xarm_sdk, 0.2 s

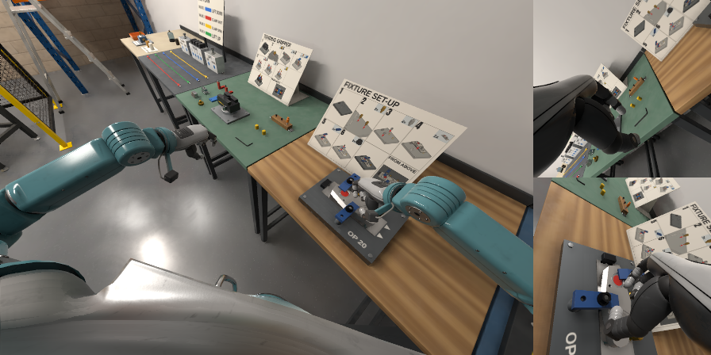R 443 -175 105, 0 -1 -100, 95 30 0, 22, tips 16 22 107, 17 73 107, 6 44 74. L 468 310 191, 41 7 -91, -83 45 -34, 24, tips 15 -20 124, 15 -74 125, 6 -44 74. Base. Camera 112 20 574, 60 16 -78, 26 -97 0
right.set_servo_cartesian([442.8, -175.0, 105.3, -179.9, 0.3, 107.5])
right.set_gripper_position(193)
right.move_thumb(16.4, 21.7, 106.5)
right.move_index(16.5, 73.3, 107.5)
right.move_middle(6.2, 43.6, 74.4)
left.set_servo_cartesian([467.6, 310.1, 191.5, -159.4, 13.9, -113.1])
left.set_gripper_position(210)
left.move_thumb(14.9, -19.8, 123.9)
left.move_index(15.0, -73.5, 125.0)
left.move_middle(6.2, -43.6, 73.9)
base.move(0.0, 0.0, 0.0)

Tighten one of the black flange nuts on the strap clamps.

right.set_servo_cartesian([442.6, -174.0, 104.9, -179.9, 0.2, 114.5])
right.set_gripper_position(183)
right.move_thumb(16.4, 21.9, 106.4)
right.move_index(16.9, 70.2, 106.7)
right.move_middle(6.2, 43.6, 72.8)
left.set_servo_cartesian([467.8, 310.2, 191.5, -159.4, 13.9, -113.1])
left.set_gripper_position(212)
left.move_thumb(14.7, -19.6, 123.9)
left.move_index(14.9, -73.4, 125.0)
left.move_middle(6.2, -43.6, 73.4)
